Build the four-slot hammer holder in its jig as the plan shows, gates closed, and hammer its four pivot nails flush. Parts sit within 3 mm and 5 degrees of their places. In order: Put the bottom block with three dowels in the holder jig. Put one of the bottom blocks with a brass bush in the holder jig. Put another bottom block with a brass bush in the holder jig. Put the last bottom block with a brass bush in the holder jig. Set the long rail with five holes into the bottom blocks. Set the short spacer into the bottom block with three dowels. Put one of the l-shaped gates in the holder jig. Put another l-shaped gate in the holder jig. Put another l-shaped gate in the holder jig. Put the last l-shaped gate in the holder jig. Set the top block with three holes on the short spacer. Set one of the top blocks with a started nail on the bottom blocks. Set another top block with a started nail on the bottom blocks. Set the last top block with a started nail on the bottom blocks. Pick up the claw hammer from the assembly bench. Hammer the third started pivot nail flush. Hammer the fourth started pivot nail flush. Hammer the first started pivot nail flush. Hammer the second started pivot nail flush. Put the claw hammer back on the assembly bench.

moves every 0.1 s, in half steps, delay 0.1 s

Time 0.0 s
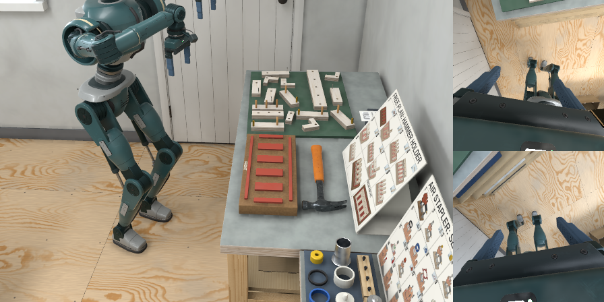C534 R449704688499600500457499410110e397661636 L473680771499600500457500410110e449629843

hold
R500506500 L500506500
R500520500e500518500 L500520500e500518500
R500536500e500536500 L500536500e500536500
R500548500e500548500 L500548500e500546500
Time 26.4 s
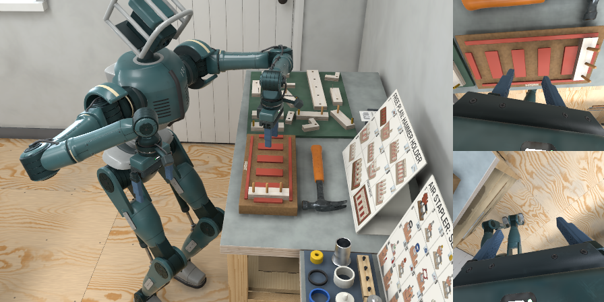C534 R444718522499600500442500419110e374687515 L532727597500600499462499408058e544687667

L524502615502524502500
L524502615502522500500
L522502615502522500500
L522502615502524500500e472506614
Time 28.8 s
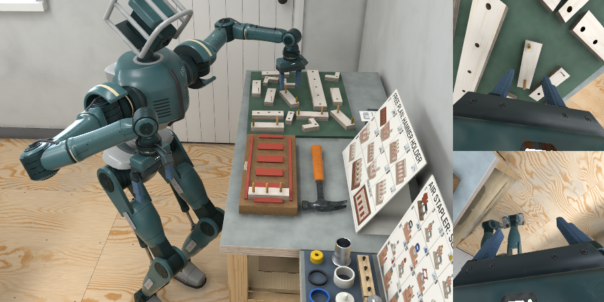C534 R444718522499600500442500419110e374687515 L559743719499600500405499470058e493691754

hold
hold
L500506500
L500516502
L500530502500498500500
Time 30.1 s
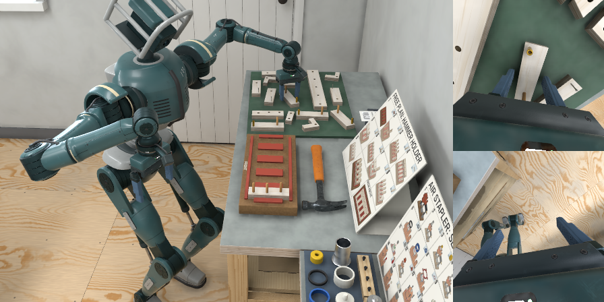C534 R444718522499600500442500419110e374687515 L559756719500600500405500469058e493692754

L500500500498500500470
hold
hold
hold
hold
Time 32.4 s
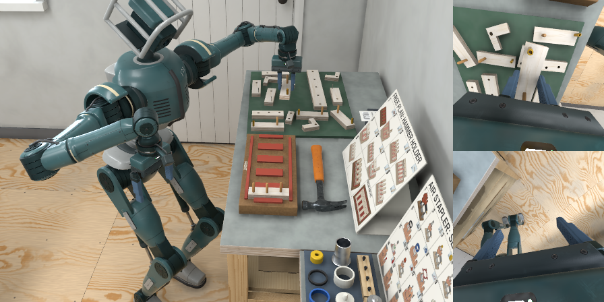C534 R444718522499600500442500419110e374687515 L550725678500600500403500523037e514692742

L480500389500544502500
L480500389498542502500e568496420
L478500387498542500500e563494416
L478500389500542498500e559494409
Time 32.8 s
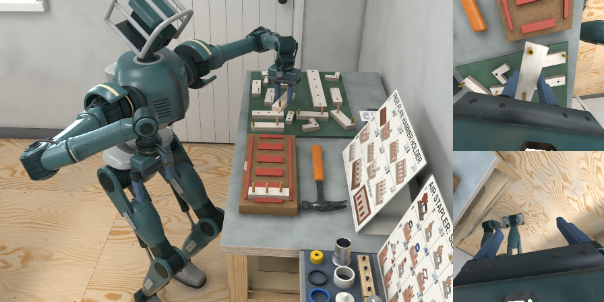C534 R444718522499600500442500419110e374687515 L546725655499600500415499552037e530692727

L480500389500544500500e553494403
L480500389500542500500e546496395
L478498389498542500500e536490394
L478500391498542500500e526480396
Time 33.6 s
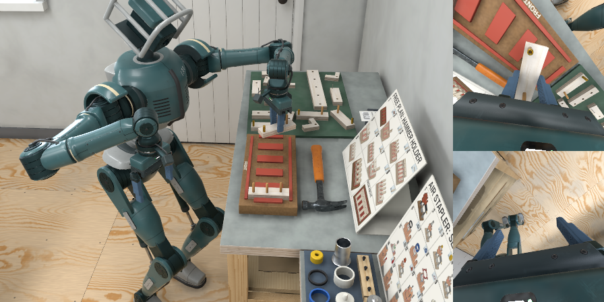C534 R444718522499600500442500419110e374686515 L536725608499600501462499593037e545688683

L478504391498542500500
L480508389500542500500
L480516393500542500500
L483540409498536500500
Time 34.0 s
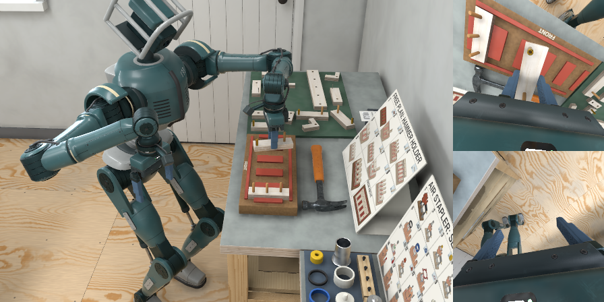C534 R444718522499600500442500419110e374687514 L531727582499600501496499600037e540687654

L488560427498528500500
L496570458498516500500
L499570486e500530492
L502554500
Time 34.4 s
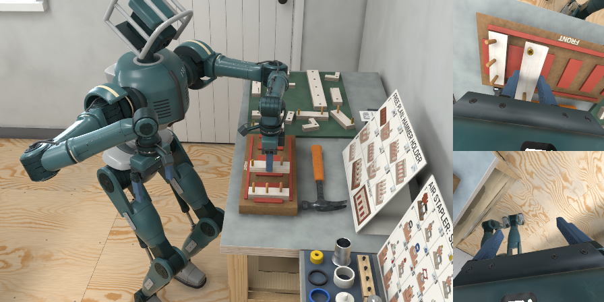C534 R444718522499600500442500419110e374687514 L529739572499600501510499599037e537692645

L502534502
L502516500
hold
hold
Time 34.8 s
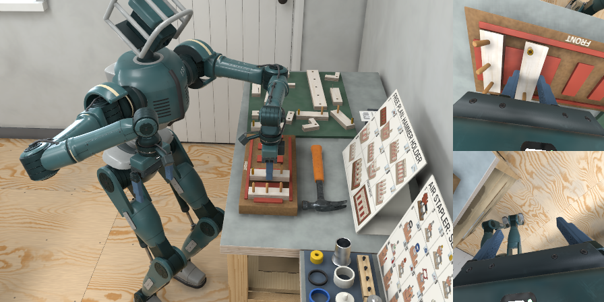C534 R444718522499600500442500419110e374687515 L529745572499600500510500600037e537695646

L500500502
hold
L498502502
L496506504500498502500
L498508504
L500510502
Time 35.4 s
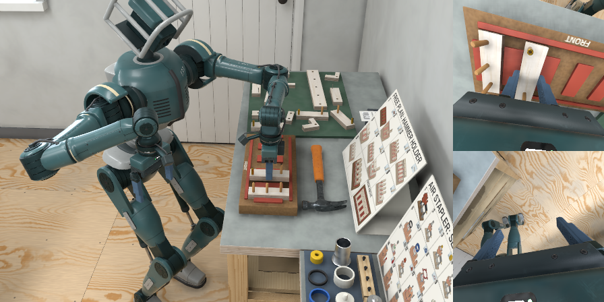C534 R444718522499600500442500419110e374687515 L529746573499600500509500600037e538696646

L500510500
L500512500
L500512500
L500512500
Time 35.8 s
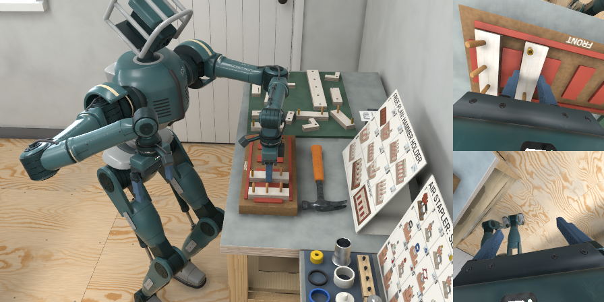C534 R444718522499600500442500419110e374687515 L529748573498600500509500600037e538697647

L500510500
L500514500
L500520500
L500500500
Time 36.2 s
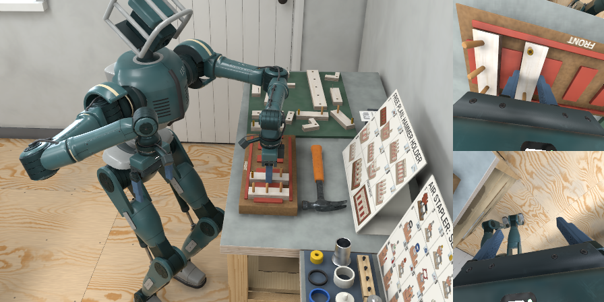C534 R444718522499600500442500419110e374687515 L529749573499600500509500600037e538698647

hold
hold
hold
hold
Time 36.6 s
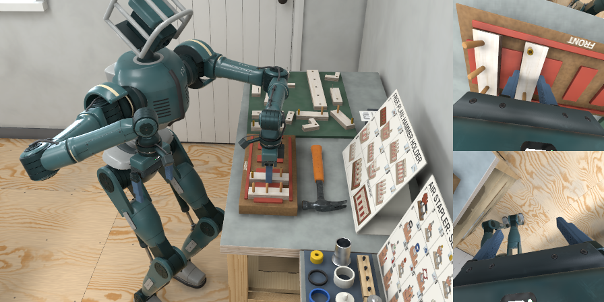C534 R444718522499600500442500419110e374687515 L529749573499600500509500600037e538698647

hold
L500500500500500500512
hold
hold
hold
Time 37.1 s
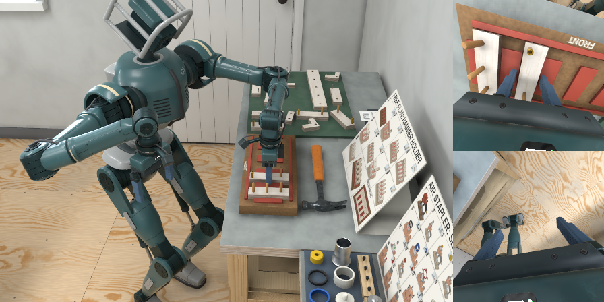C534 R444718522499600500442500419110e374687515 L529749573499600500509500600049e538698647

L500496500
L500486500
L500466500
L500444500
L501428512
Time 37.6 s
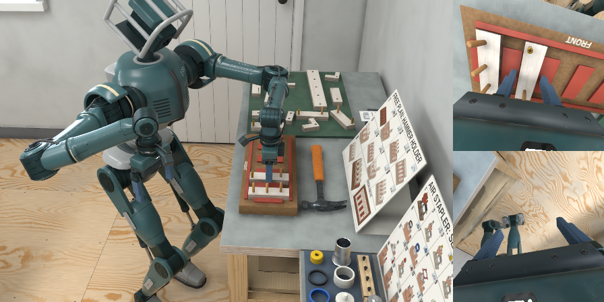C534 R444718522499600500442500419110e374687515 L529744573499600500509500600049e538695646

L500424536
L502434564500498500500
L503456590e527478581
L504478606
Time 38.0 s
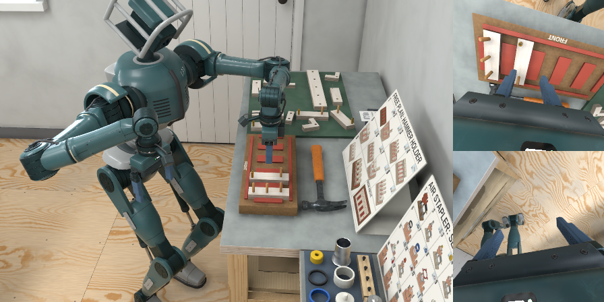C534 R444718522499600500442500419110e374687515 L529731580499600500508500600049e540690652

L504490612500500498500
L504498614502500498509e514496611
L504500612502500500500e506496612
L502502612e496498610
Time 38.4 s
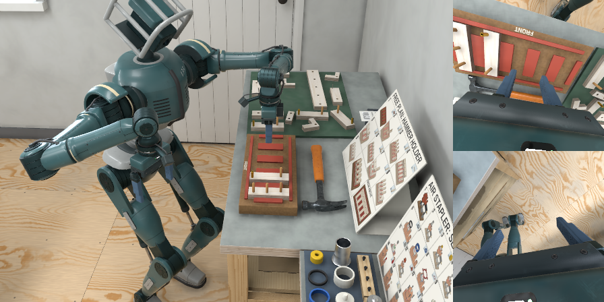C534 R444718522499600500442500419110e374687515 L530727603500600499508501600053e545688674

L502502614
L502502614
L502500612502498500500
L504506614
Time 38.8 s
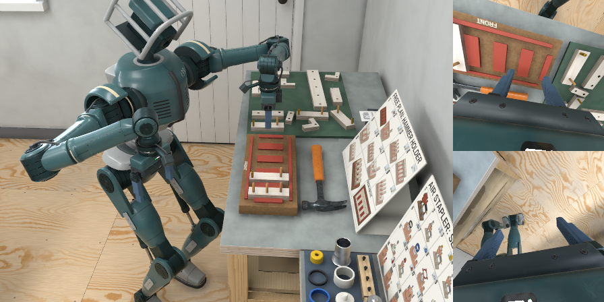C534 R444718522499600500442500419110e374687514 L531727629500600499508501600058e541690704

L504510614
L502520610
L502534604502500500500e428506604
L503546586
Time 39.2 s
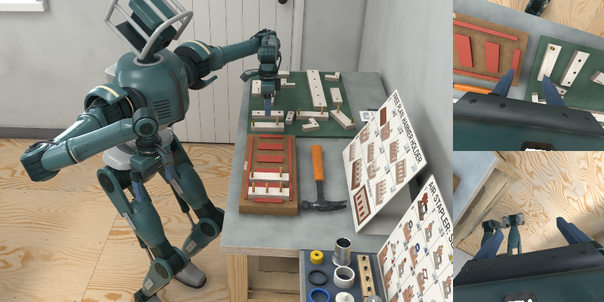C534 R444718522499600500442500419110e374687515 L531730652500600499507501600058e529692728

L501556558
L502554532
L501540512
L500522504
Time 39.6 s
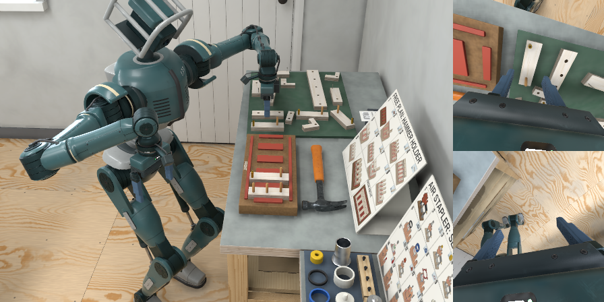C534 R444718522499600500442500419110e374687515 L532741663500600500507500600058e521693737

L500508500
hold
hold
hold
L500506500
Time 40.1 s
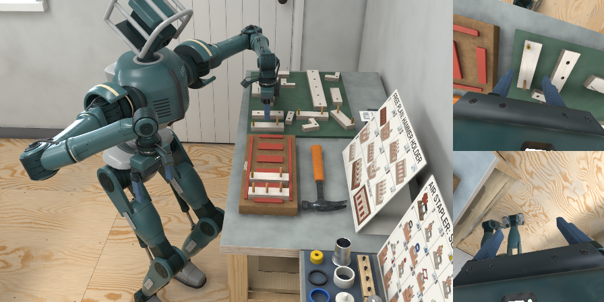C534 R444718522499600500442500419110e374687515 L532743664500600500507500600058e520693737

L502516498
L502532498498498502500
L502542498
L502542500
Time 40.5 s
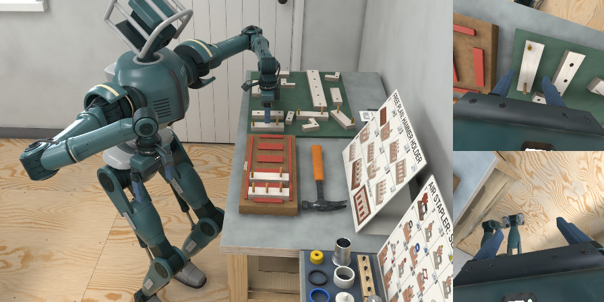C534 R444718522499600500442500419110e374687515 L532749663499600499506501600058e520694737

L500538498
L500528500
L500520500
hold
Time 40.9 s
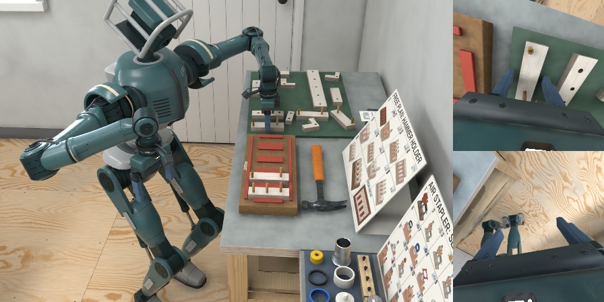C534 R444718522499600500442500419110e374687515 L532755663499600499506501600058e521695737

hold
hold
L500500500500500500470
hold
hold
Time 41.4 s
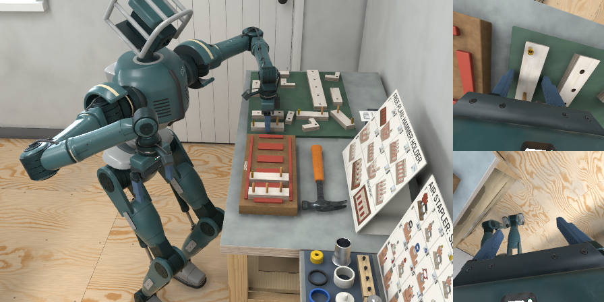C534 R444718522499600500442500419110e374687515 L532756663499600499506501600054e521695737

hold
hold
hold
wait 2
L500490500
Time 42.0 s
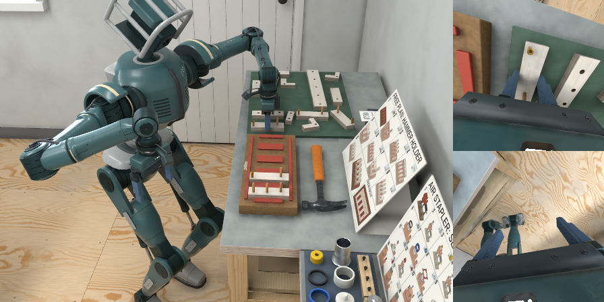C534 R444718522499600500442500419110e374687515 L532756663499600499506501600037e521695737

L500478500
L500456500
L498438498
L499418490
